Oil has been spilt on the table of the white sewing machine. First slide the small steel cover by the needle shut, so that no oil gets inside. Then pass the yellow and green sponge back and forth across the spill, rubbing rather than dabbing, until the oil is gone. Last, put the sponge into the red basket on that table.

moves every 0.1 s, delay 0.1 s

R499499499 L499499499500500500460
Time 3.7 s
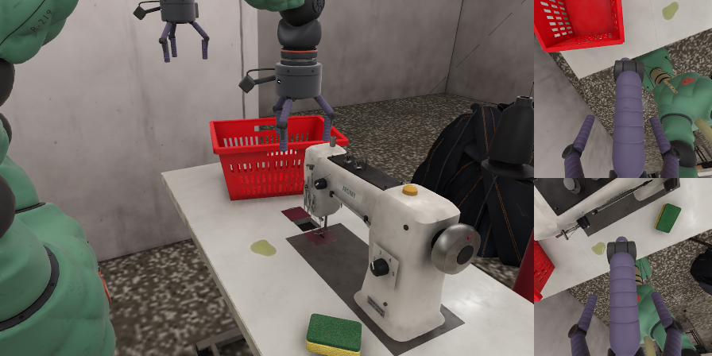C524 R515558420500600500554500416102e455480358 L446530499500600500554500416102e366470463

L502502499500500500460
L506507498501501500460
L514519497502502500500
L523531495503503500500
L531543493504504500460
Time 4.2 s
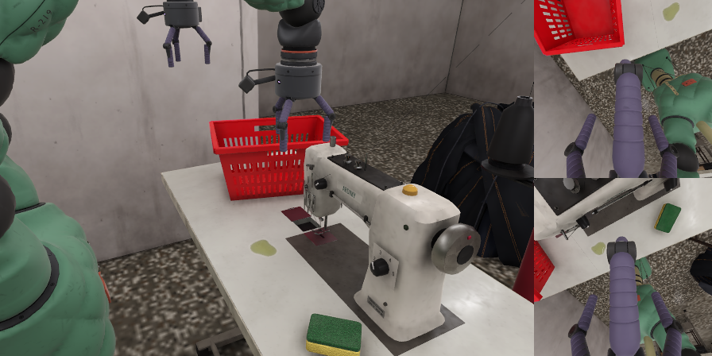C524 R515558419500600500554500416102e455480358 L449534499500600501553501415092e368470464

L536550492504505501460
L538554491505505501460
L539555490505505501460
L539555489505505500467
L539555489505505500500
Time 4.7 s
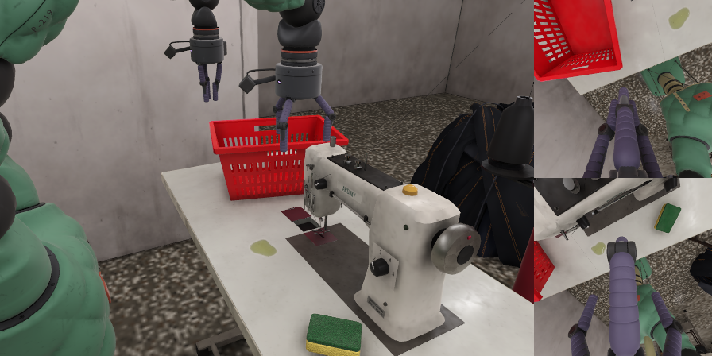C524 R515558419500600500554500416102e455480358 L464555496498600507547507412005e382475466

L539556489506505500500
R499498500 L539556490506505500500
L538556491506506500500
L538556492505506499500
L538556493505506499500
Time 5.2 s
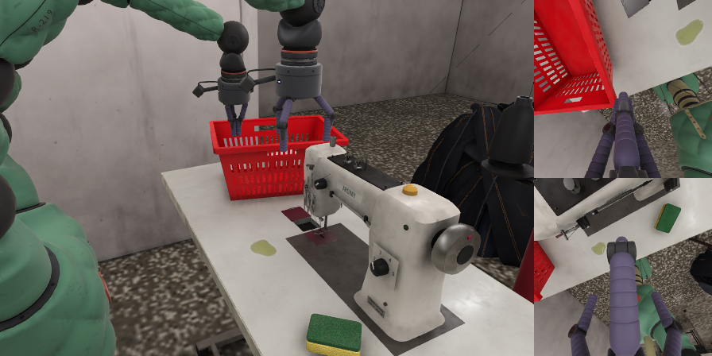C524 R515558420500600500554500416102e455480358 L481579492498599515540514410002e400485467

L538557494505505500500
L538556496505505500500
L537557498506505500500
L537557502506505500500
L537558506506506500500
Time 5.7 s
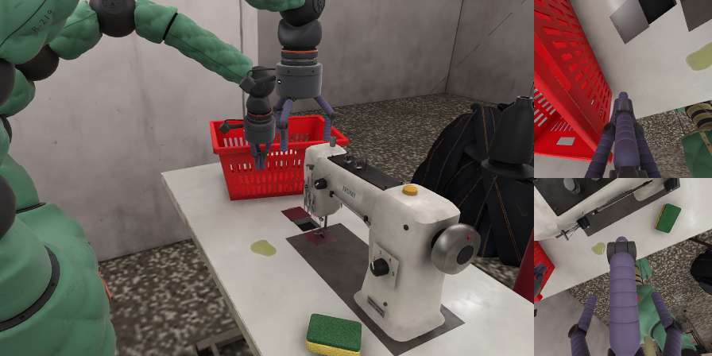C524 R515558419500600500554500416102e455480358 L497603490498598521533521408002e418501466

L536556511505505500500
L534554515505505500500
L529548519504504499500
L525541521503503499500
L519532520502502499500
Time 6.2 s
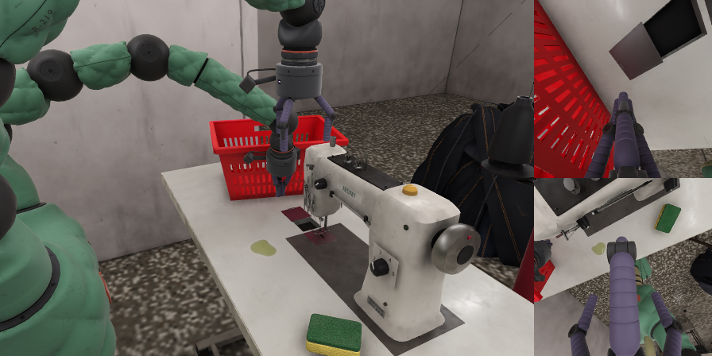C524 R515558419500600500554500416102e455480358 L511626495499596528527527407002e434524465

L513522518
L507513513
L503505508
L501501504
hold
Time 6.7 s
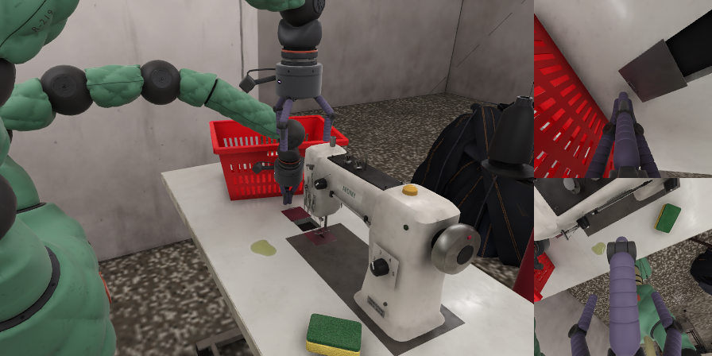C524 R515558419500600500554500416102e455480357 L516634501500596529526528407002e438538465

hold
hold
hold
hold
hold
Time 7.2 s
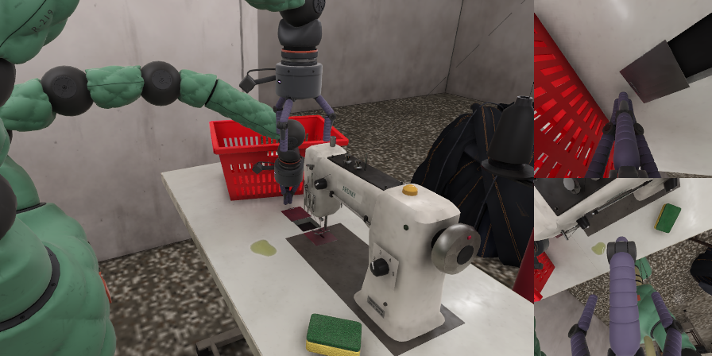C524 R515558419500600500554500416102e455480358 L516634501500596529526528407002e438539465

L497497499
hold
hold
hold
hold
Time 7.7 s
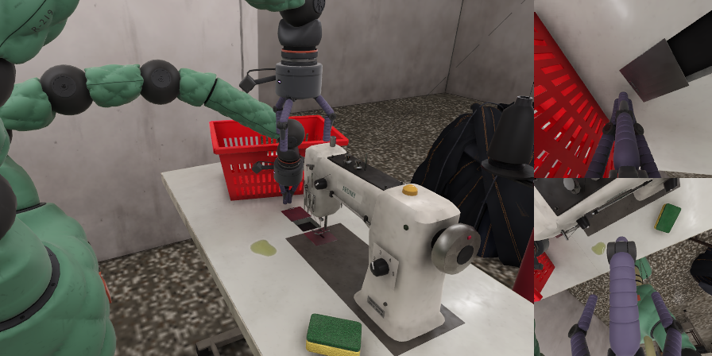C524 R515558419500600500554500416102e455480358 L516633501500596529526528407002e438538466

L498502501
L498506501
L499508500
L500508498499500499500
L503505491497500498500
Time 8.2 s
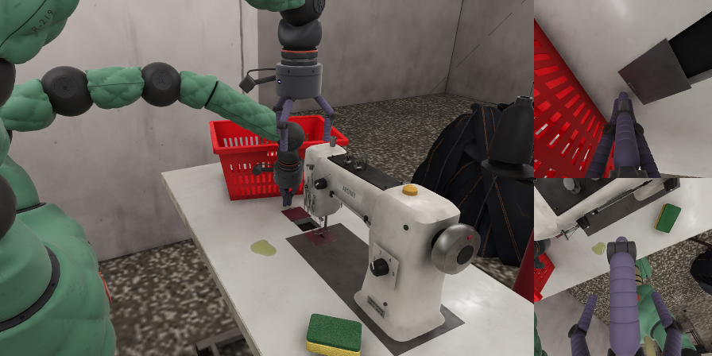C524 R515558419500600500554500416102e455480358 L516636501500596529526528407002e438539466

L506502485494500497500
L509500479492501496500
L511500474491501495500
L514500468490502495500
L516500465490502495500
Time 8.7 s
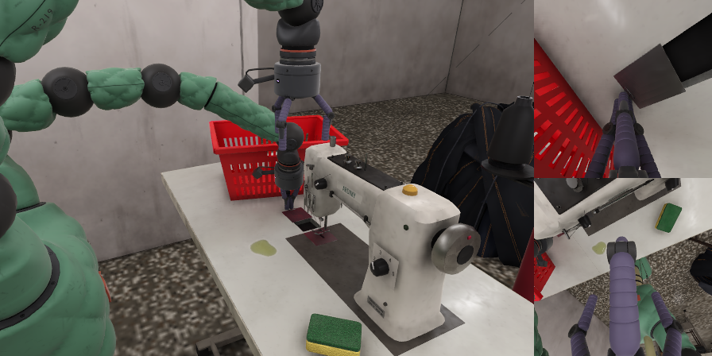C524 R514558420500600500554500416102e455480358 L517637498503598522527520406002e438540466

L517499465490502495500
L516499466490502494500
L514499470491502495500
L511499475492501495500
L509499481
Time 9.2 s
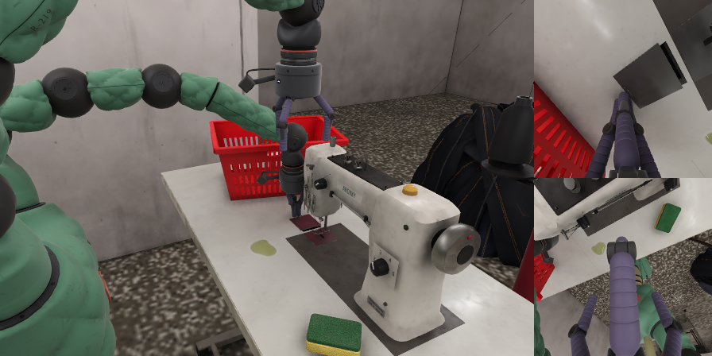C524 R515558420500600500554500416102e455480357 L522637488508599511527509404002e439540464

hold
L505498488497501498500
hold
hold
hold
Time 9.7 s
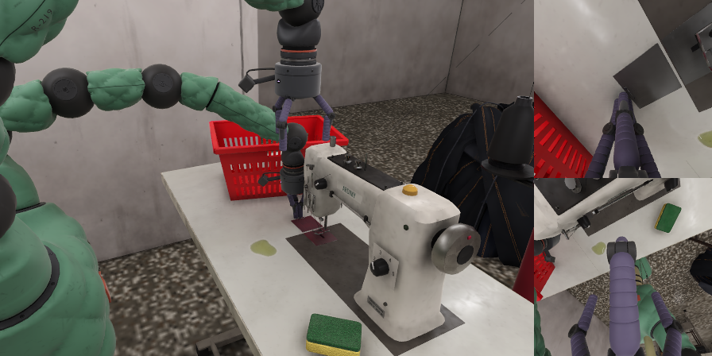C524 R515558420500600500554500416102e455480358 L523637486509599509527506404002e439540464

R502494493 L495496496
R506487488 L485492501
R512475478 L468486500
R517464470 L454479495499501499540
R521455464 L448474484500500500540
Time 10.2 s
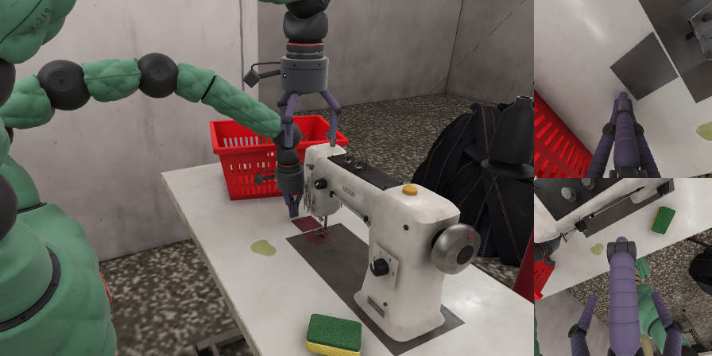C524 R518554415500600500554500416102e454479356 L518635486511599507526504404002e437534466

R523451462 L447473473500500500540
R524451461 L455473461500500501540
R523454462 L464474454500501501540
R519463468 L475475445500504501540
R513473477 L483476439499509501540
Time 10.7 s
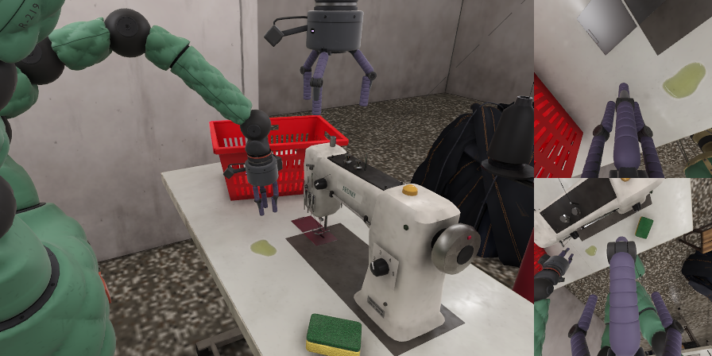C524 R528535400500600500554500416102e455478350 L500625473511599507526504403039e424512466

R506484487 L491478435500514501540
R502492494 L497480433500518502534
L504483432500521502500
R499498500 L509485431500522502500
L513489432499522501500
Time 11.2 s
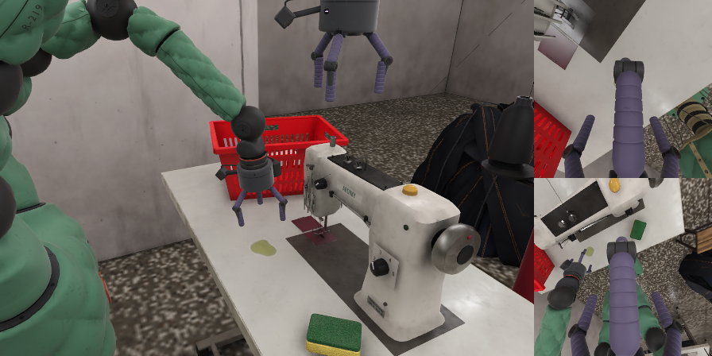C524 R530530395500600500554500416102e456478349 L498617446511599505504505400102e423502454

L517491432499522501500
L520494434499522501500
L522498434500522501500
L524501435500522501500
L526504436500521500500
